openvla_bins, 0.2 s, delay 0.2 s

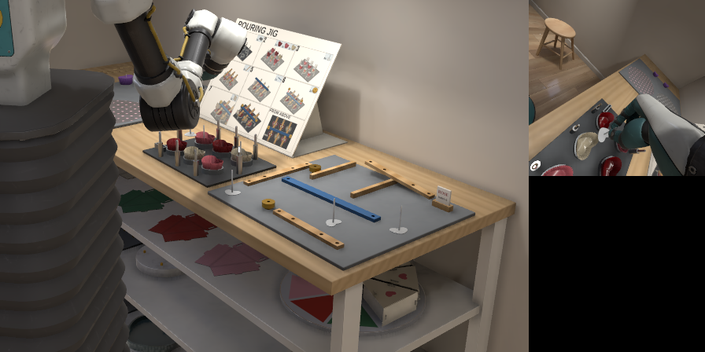R -178 -144 1746, -2 93 37, -80 -24 54, 0, tips 16 39 125, 17 54 126, 7 44 70, -10 41 62, -22 40 56. Base. Camera 1447, 1 -92 -38

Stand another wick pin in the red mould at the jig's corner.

118 132 137 128 112 122 0 128 128 128 128 128 128 128 128 128 128 128 128 128 128 128 128 128 128
